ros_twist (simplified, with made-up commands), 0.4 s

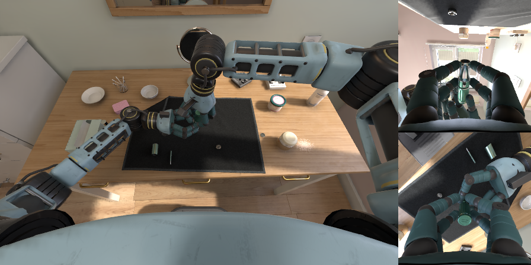R 419 11 187, 0 14 -99, 57 81 12, 8, tips 19 -15 129, 19 9 127, -19 17 131, -19 -18 130. L 433 13 132, -3 -99 -10, 100 -2 -3, 14, tips 19 16 130, 19 -14 130, -19 -17 130, -19 15 130. Base. Head 0 60. Camera 120 1 619, 49 0 -87, 0 -100 0

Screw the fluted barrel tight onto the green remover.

right_twist: {linear: {x: 0.000, y: 0.000, z: 0.000}, angular: {x: 0.00, y: 0.00, z: 0.00}}
right_gripper: {position: 0.000}
right_thumb: {thumb_x: 0.000, thumb_y: 0.033, thumb_z: -0.010}
right_index: {index_x: 0.000, index_y: -0.044, index_z: -0.018}
right_middle: {middle_x: 0.000, middle_y: -0.046, middle_z: -0.020}
right_ring: {ring_x: 0.000, ring_y: 0.047, ring_z: -0.020}
left_twist: {linear: {x: 0.000, y: 0.000, z: 0.000}, angular: {x: 0.00, y: 0.00, z: 0.00}}
left_gripper: {position: 0.000}
left_thumb: {thumb_x: 0.000, thumb_y: 0.000, thumb_z: 0.000}
left_index: {index_x: 0.000, index_y: 0.000, index_z: 0.000}
left_middle: {middle_x: 0.000, middle_y: 0.000, middle_z: 0.000}
left_ring: {ring_x: 0.000, ring_y: 0.000, ring_z: 0.000}
cmd_vel: {linear: {x: 0.000, y: 0.000}, angular: {z: 0.000}}
head: {pan: 0.00, tilt: 0.00}
